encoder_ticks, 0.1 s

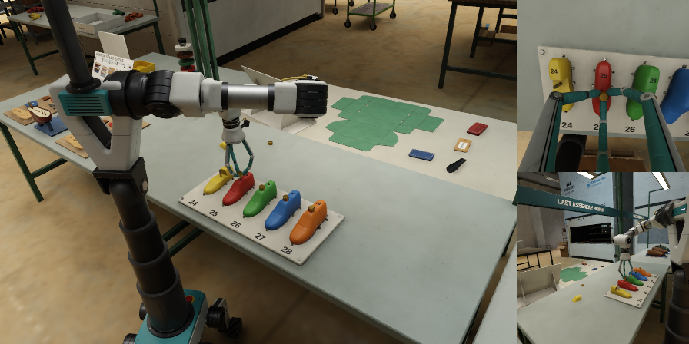R joints 40 85 -64 133 -110 76 15, 268 -306 102, 1 -1 -100, -82 -58 0, 15, tips 0 -12 199, 13 8 199, -12 8 199. Torso joints 493. Base. Camera -930 -678 954, 80 20 -57, 18 -98 -10
2500,3012,1325,3563,791,2914,2216,15,0,-12,199,13,8,199,-12,8,199,493,0,0,2048

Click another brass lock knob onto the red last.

2495,3011,1322,3561,788,2910,2215,1,0,1,194,-6,-4,191,6,-3,191,493,0,0,2048
